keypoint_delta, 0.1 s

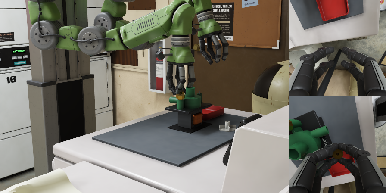R 114 267 1277, 0 100 0, -51 0 86, 0, tips 19 -5 147, 18 7 146, -18 7 146, -18 -7 146. L 270 188 1472, 26 95 -16, -50 27 82, 16, tips 18 16 147, 18 -16 147, -18 -16 147, -18 16 147. Base. Camera 378, 0 22 98, 100 2 0

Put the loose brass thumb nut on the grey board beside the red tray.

R478523513491500494507499508t499503499i500494498m500496499r500504499 L500500500499502504503499496t500500500i500500500m500500500r500500500 B500500500
